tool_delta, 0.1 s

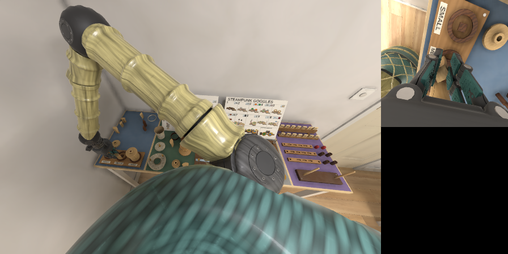R -505 766 362, 1 100 5, 9 -5 99, 20. Base. Camera 849, 0 79 61, 100 0 0

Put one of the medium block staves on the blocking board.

R500500504500500500494 B500500500
